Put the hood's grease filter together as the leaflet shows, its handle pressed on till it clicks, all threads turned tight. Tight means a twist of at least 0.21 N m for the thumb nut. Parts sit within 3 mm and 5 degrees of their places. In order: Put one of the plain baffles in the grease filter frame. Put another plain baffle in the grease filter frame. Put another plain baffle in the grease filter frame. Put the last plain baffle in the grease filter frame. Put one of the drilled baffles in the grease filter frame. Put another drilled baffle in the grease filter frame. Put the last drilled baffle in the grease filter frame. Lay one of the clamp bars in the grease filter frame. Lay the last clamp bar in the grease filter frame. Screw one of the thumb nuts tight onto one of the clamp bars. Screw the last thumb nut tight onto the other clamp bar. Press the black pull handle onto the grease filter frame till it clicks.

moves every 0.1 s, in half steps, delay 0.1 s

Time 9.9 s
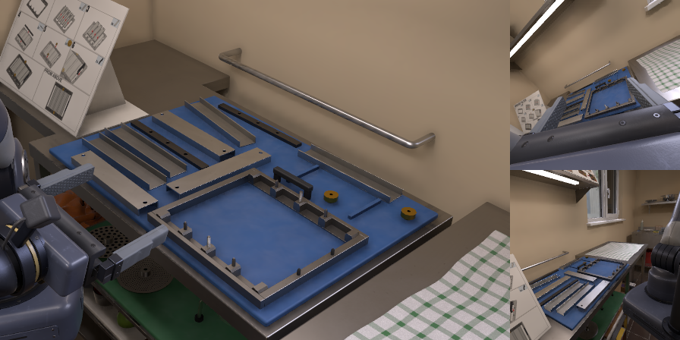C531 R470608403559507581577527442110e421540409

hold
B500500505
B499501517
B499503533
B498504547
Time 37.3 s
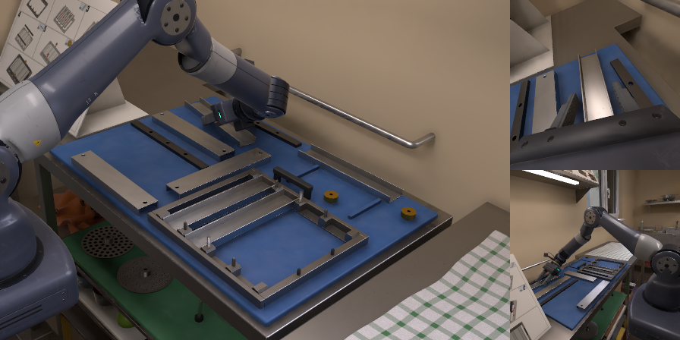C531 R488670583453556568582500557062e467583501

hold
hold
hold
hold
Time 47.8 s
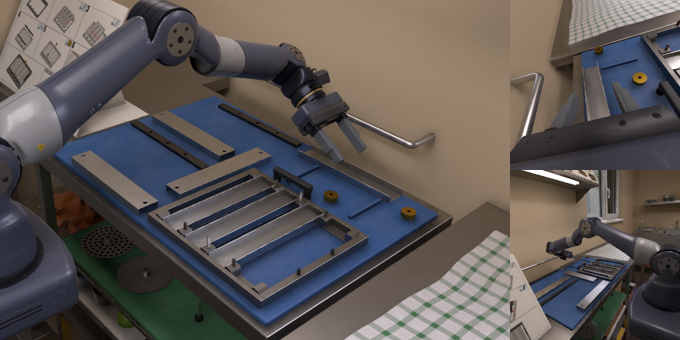C531 R558661528558556441429500430062e468594508

R505522503
R500528500502500501500
R498530499
R499524497
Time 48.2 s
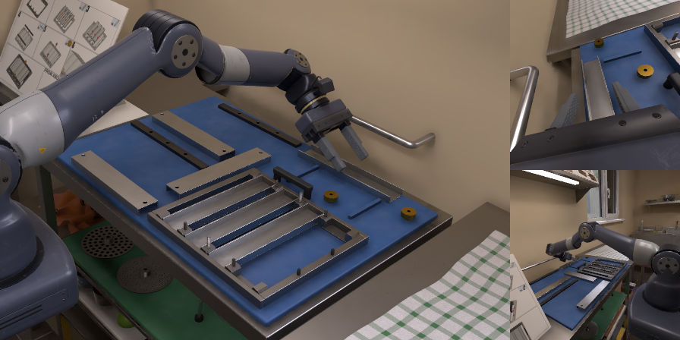C531 R559666529557558442428500430062e469600508

R501514498
R501506498
hold
hold
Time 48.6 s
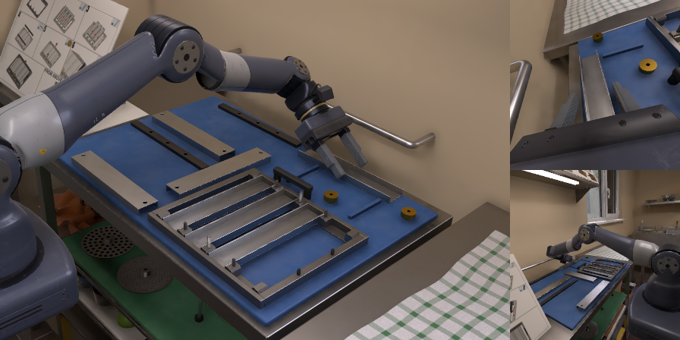C531 R559670529557558442428500430062e470602509

R498498499500500500470
hold
hold
R499500497
hold
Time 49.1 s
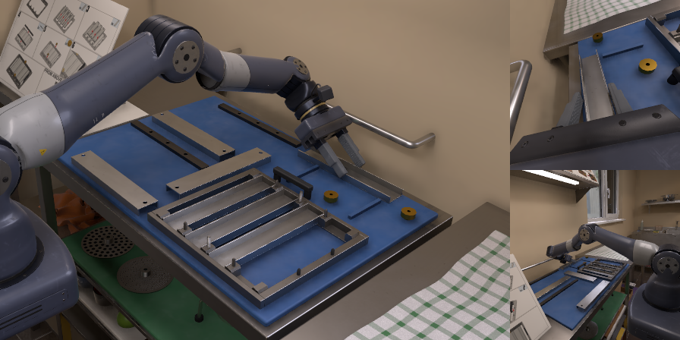C531 R559669529557558442428500430044e470602509

hold
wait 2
R499474497
R497444496500498500500
R496420489500494500500
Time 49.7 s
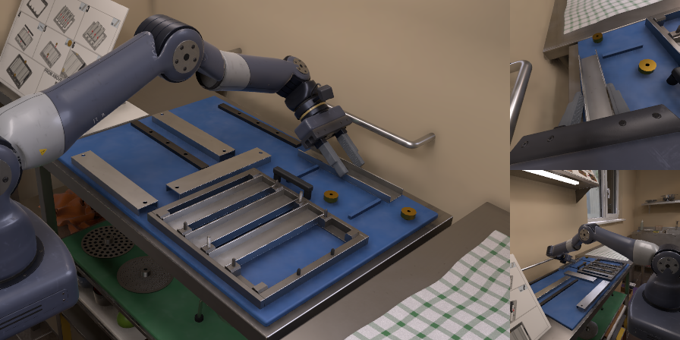C531 R559668529557558442428500430043e470601509

R492416479500488500500
R487428463502478501500
R481450451502470501500
R476466440503464504500
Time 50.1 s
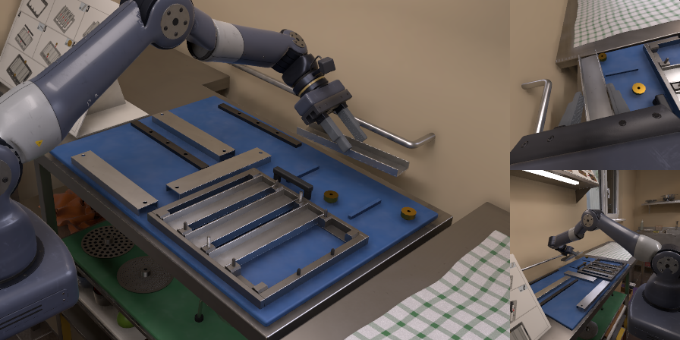C531 R558652525562559448436500423043e465582503

R470480433505458509500
R465488421506448512500
R460496417505442513500
R457500413502440514500
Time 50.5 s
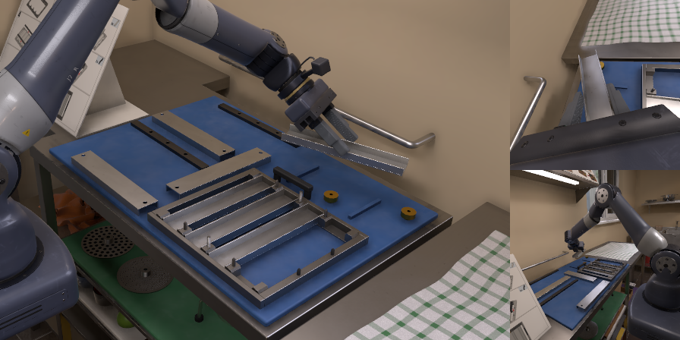C531 R552647511572563472464500407043e456559486

R455502412501438512500
R455500412501436507500
R452500411501436503500
R453502413502440496500
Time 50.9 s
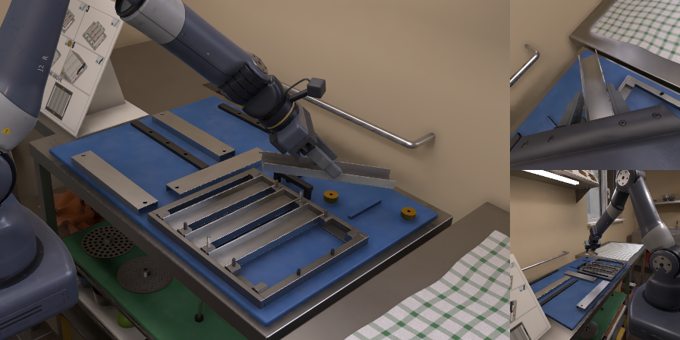C531 R543647492572569507510500400043e447545465

R455504414504444491500
R458510416506450487500
R457522418507452486500
R465538434508462488500
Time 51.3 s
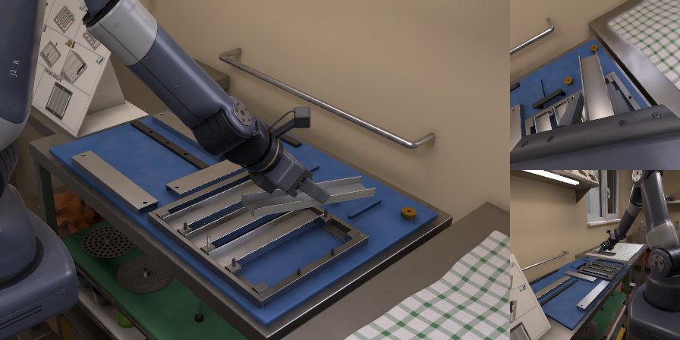C531 R532649471565564541553500415043e446543445

R474552452506472492500
R486554478504484497500
R495548493
R498528499500500500500
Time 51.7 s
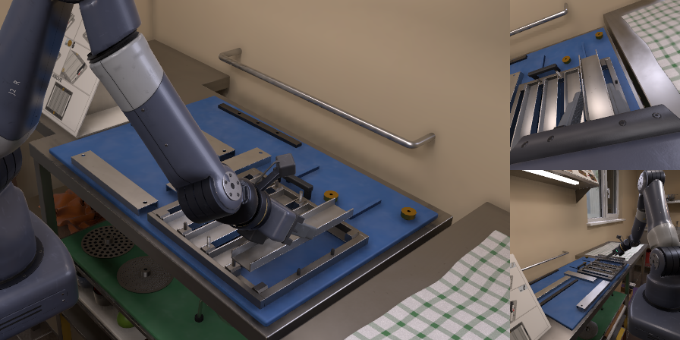C531 R527658463559559555568501426043e455549438

hold
hold
hold
R500500500
hold
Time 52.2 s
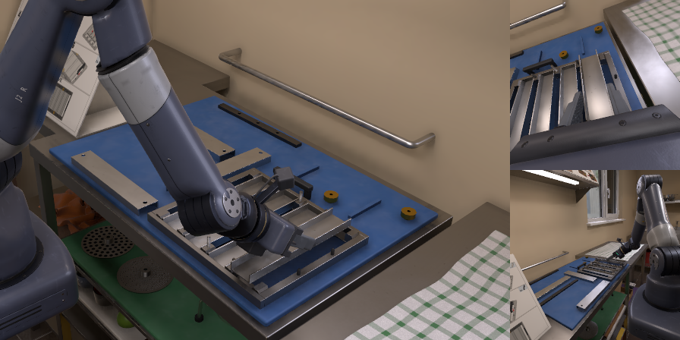C531 R527662462559559555568501426043e458551437

R499502502501500498500
R498504504501502498500
R499506502
R499508502
R500510500
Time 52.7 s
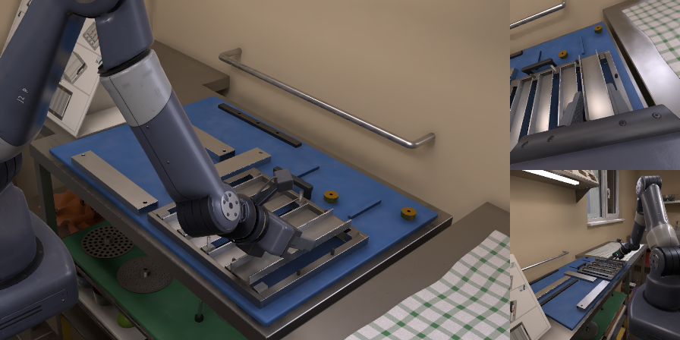C531 R527663463560558555567500426043e459552437

R500510500
R500510500
R501508503501500498500
R501508503504500497500
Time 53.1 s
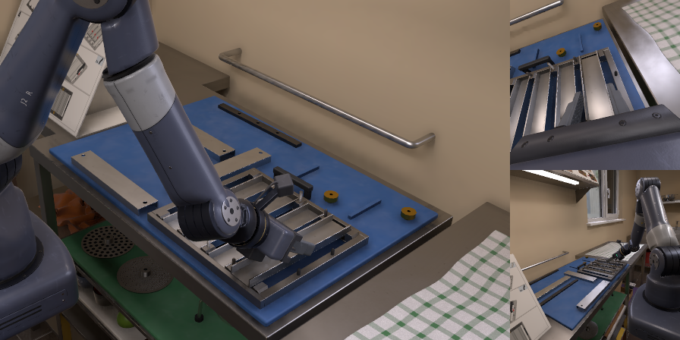C531 R527666463560559555567500426043e461553437

R502508501504500495500
R500510500504500495500
R500500500500500500500
hold
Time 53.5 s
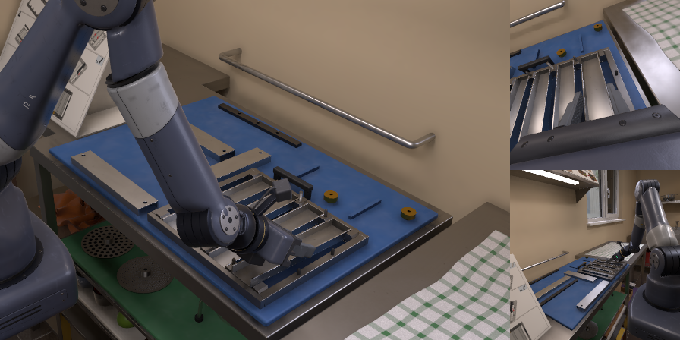C531 R528667463561555556567501426043e463555436

R499500502
hold
hold
hold
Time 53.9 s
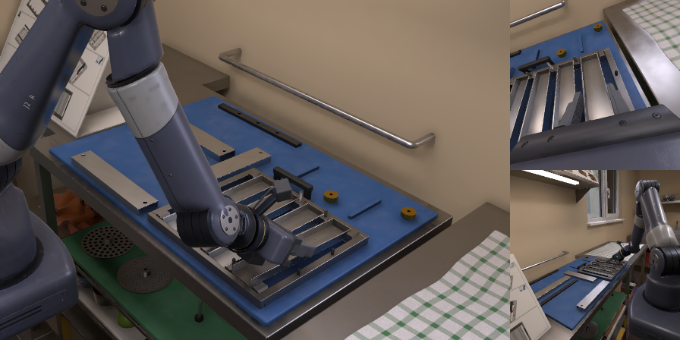C531 R528666463561556556567501426043e463555436

R499490502500500500500
R499480502
R500474500
R500474500
R500484500
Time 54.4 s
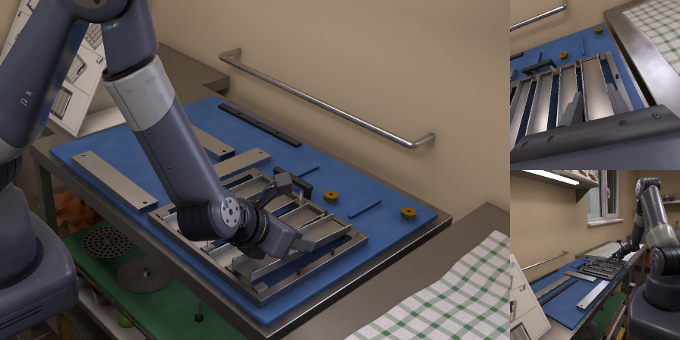C531 R528663464561556556567501426043e460552437

hold
hold
hold
R498498499
R498498499501500498500
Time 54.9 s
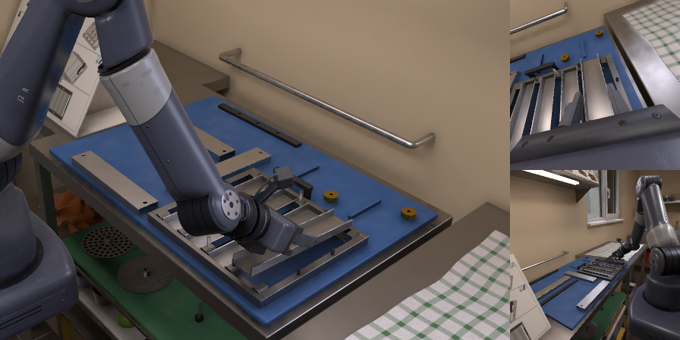C531 R528661464561556556567501426043e458551437

R496498498504500495500
R497498496505500494500
R497498496505500494500
R497498496
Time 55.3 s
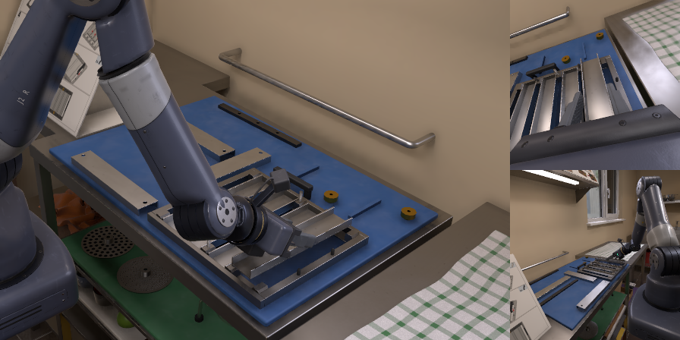C531 R527661463563553557567500426043e459552436

R496498498501502498500
hold
hold
R500500500
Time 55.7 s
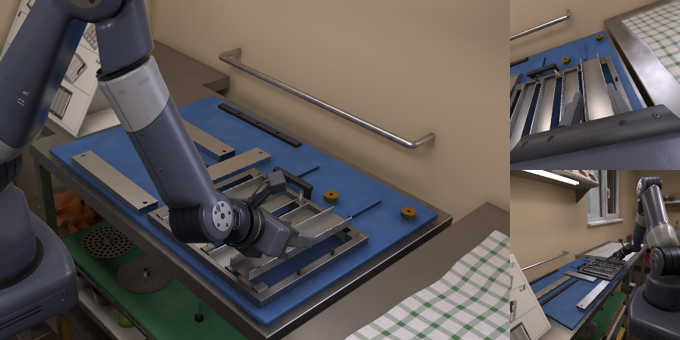C531 R527661463564551557567500425043e460552436

R500502500
R500504500
R499506502502498501500
R499508502
R500510500
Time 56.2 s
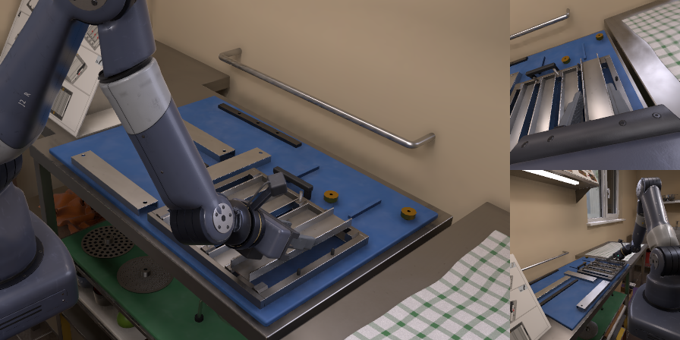C531 R527663463563551558567501426043e461554435

R498508499
R498508499
R498508499
R500508500
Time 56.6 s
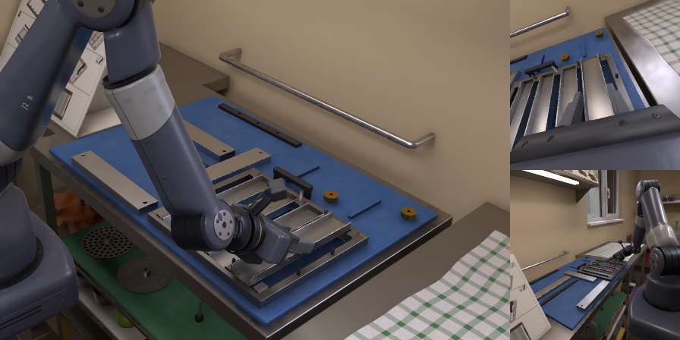C531 R527664463563551558567501426043e462555435

R501506503501502498500
R503506504502502496500
R501510503504500495500
R500510500
